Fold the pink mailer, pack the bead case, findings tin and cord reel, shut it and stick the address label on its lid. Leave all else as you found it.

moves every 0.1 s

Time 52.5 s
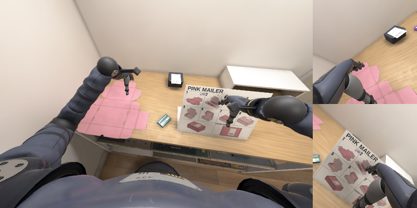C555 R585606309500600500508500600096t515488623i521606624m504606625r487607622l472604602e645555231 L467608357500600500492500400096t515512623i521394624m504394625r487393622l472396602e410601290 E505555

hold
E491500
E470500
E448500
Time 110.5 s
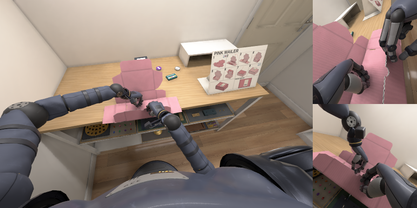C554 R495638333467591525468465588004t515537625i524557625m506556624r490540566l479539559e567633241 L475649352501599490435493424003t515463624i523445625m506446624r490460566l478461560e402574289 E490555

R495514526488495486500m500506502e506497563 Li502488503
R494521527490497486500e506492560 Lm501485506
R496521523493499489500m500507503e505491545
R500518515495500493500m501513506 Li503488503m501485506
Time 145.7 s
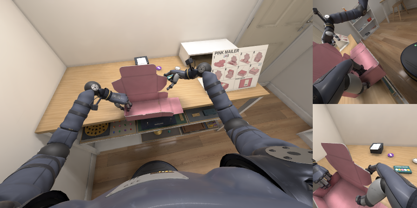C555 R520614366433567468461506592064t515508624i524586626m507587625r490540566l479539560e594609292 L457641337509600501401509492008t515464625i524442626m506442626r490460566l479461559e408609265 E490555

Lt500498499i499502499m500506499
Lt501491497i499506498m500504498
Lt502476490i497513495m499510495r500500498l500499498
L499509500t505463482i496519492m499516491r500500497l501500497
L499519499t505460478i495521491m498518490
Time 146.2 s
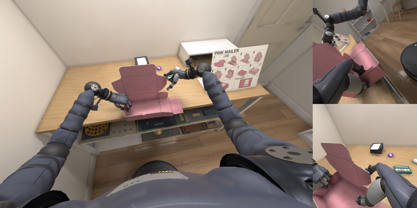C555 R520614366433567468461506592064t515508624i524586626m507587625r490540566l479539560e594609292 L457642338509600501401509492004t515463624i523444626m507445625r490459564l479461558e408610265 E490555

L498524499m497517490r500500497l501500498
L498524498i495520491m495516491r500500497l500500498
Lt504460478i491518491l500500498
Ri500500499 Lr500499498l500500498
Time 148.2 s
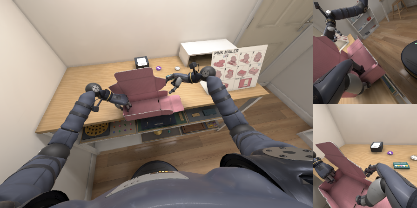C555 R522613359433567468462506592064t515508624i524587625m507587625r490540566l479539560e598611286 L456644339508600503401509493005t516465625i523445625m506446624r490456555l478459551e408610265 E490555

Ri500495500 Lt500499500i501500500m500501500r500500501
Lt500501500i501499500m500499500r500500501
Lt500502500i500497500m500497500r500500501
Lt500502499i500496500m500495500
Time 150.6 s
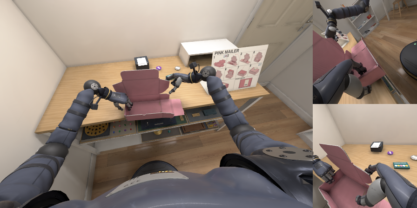C555 R523614358433567468462506592062t515508624i523585625m507586625r490540566l479539560e599611285 L457639337505600501401505490028t515475625i524432625m507432625r489458577l479460559e407609265 E490555

R519504510t500512500i500488500m500488500 L511467500505497509500m500511500r501501489
R523505510t500511500i500488500m500488500 L516474499509495510500t501492498i499504499m500503499
R523506509t500510500i500488500m500488500 L519487499513495510500t500499500i500501500m500501500r500500498
R523507508t500509500i500488500m500488500 L519495500515495510500t500494498i499504499m499503499r500500499
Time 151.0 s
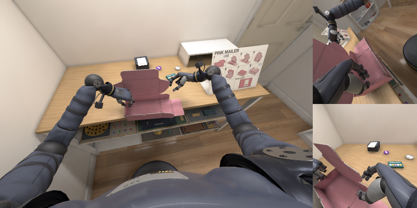C555 R531615362433567468462506592036t515521625i524572625m507572625r490540566l479539560e601609286 L461629338492599511401494485007t515463624i523441625m507441624r490460567l479460559e407607266 E490555

R521509508t500510500i500488500m500488500 L519499501515495510500t501483494i499510497m499510497r500500497l500500498
R516513510501500500500t500511500i500494500m500495500 L520503501515495510500t504471486i497516494m499515493
R510516513501499500500t500507500i500495500m500495500 L521511501513496509500t500504501i501498501m500498501r499500500l500501501
R501519514501498500500t500504500i500497500m500497500 L521527501509498506500t500510504m500496503r500500502
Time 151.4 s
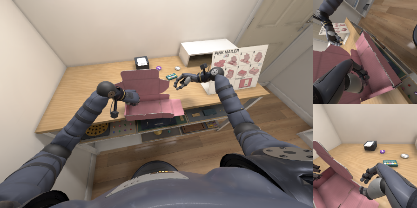C555 R539621367433567468461505592011t515534625i524559626m507560625r490540566l479539560e601608286 L470630339474591533405483474000t516453621i523446624m506448623r490460564l479461558e410610266 E490555

R495520514502498501500t500504498i499496499m500497499 L519543501505499503500t499510504l500500502
R493520513t500501500i500499500m500499500 L514551501r500500501
R493520513502499500500t500506498i500497499m499498499 L509546500
R493520514502498500500t501511496i499494498m499495498r500501498l500500498 L503526500
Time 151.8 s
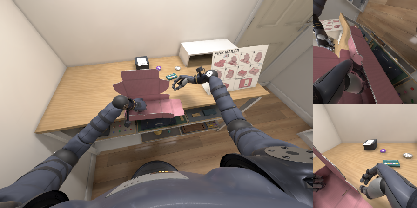C555 R537630373433567468459503591005t515537624i524556625m506557625r490540566l479539560e596609290 L477648340472588537406482472003t515463625i523447624m506443626r490460566l479461560e415616261 E490555

R493520514502498500500t500499500i500501500m500500501r500500499l501500500 L499511499
R493521515502498500500t500496502m500501501r500500501 Li502492504
R487520512l500500501 Li502490504
R472517504m500501500 Li503487505
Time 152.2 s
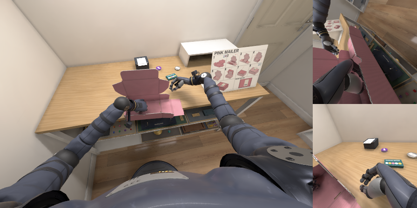C555 R533638379433567467456500590005t515537624i524557625m506557625r490540566l479539559e588609296 L477649340472588538406482472001t515464625i522451622m506443626r490460566l479461560e416617261 E490555

R465513493 Li503485505
R480508481501501501500 Li504484505
R498503473503503501500 Li504482506
R504501469504505499500 Li504482506
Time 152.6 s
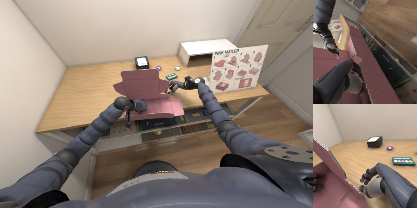C555 R525642372432567470458498591005t515537625i524557625m506557625r490540566l478539559e588615289 L477649340472588538406482472002t515464625i522450623m506443626r490460566l479461560e416617261 E490555

R499500468505507498500 Li504480506
R491498469506508496500 Li505479505
R484497472507509493500 Li505477505
R479496478508508491500t500498500 Li506476505
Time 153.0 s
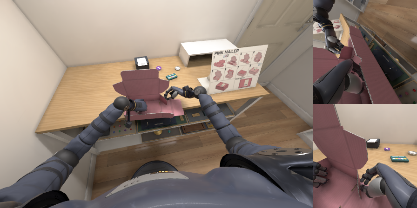C555 R522641359435574485468492595004t515538624i524557625m506557625r490540566l478539559e595620273 L477649340472588538406482472002t515464625i522449623m506443626r490460566l479461560e416617261 E490555

R478496484509506489500 Li506476506
R479498488510504487500i500499500 Li506475506
R481499492511503486500 Li506474506
R482500496511504486500 Li506472505
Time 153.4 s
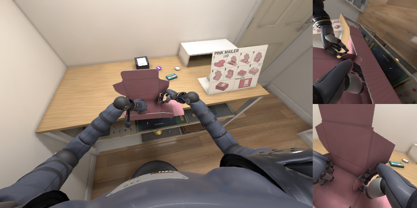C555 R514640354449586502473482595005t515536624i523556625m506557625r490540566l478539559e591624267 L477648341472588538406482472003t515463625i523448624m506443626r490460566l479461560e415616261 E490555

R482501498512505487500 Li506472505
R481501500513506489500i501501500 Li507471504
R480502502513507490500 Li507470504
R478502506513508491500 Li507469504
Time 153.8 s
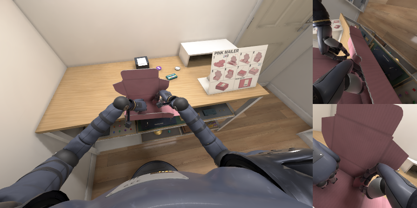C555 R508640353463591520477470593005t515536624i524556625m506556625r490540566l478539559e579629262 L477648341472588538406482472003t515463625i523447624m506443626r490460566l479461560e415616261 E490555

R479502508512507492500e470507494 Li507469505
R487502506507504495500 Li507469505
Li507468505
Rm501502501
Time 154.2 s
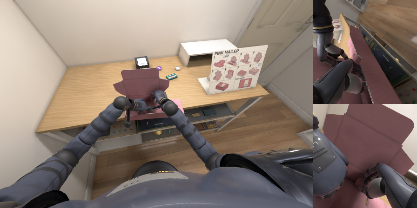C555 R502640356473590535482459589005t515536624i524557625m506556625r490540566l478539559e572631260 L477648341472588538406482472004t515463625i523446624m506443626r490460566l479461560e416616261 E490555

R503502502498499501500 Li507467505
R511502501492496504500
R519502500488493507500m500501501
R523502500486491509500
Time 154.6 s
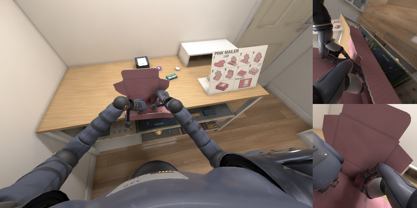C554 R506640355467591525479467592005t515536624i524557625m507557625r490540566l478539559e579629264 L477648341472588538406482472004t515463625i523446625m506443626r490460566l479461560e416616262 E490555

R522502500486492510500
R520501503486493511500 Li508466503
R520501504487494512500i499500500 L500513500
R528500502488496513500m500500499
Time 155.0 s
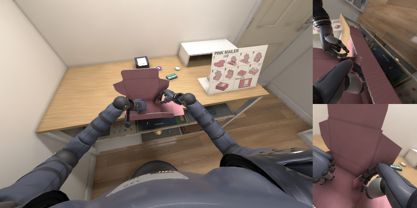C555 R514640354451587503473481594006t515536624i524557625m507557626r490540566l478539559e593623268 L477648341472588538406482472004t515463625i523446625m506443626r490460566l479461560e416616261 E490555

R537497499489498513500
R545495495491498512500 Li507466504
R546495487493497511500
R534499471496495511500 Li507465504
